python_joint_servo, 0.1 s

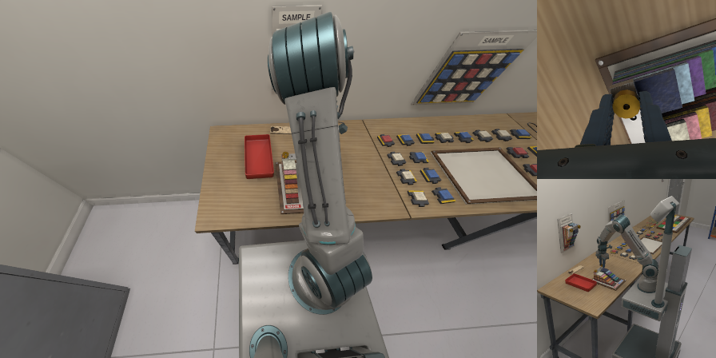R joints -23 31 -39 115 29 43 71, 507 -64 100, 0 0 -100, -97 25 0, 26. Torso joints 496. Base. Head -5 56. Camera -5 144 695, 56 -5 -83, -9 -100 0
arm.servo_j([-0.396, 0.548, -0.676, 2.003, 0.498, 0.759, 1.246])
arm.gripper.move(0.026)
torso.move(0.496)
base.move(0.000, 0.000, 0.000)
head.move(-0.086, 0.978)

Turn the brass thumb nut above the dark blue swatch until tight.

arm.servo_j([-0.484, 0.592, -0.798, 2.004, 0.599, 0.793, 1.673])
arm.gripper.move(0.000)
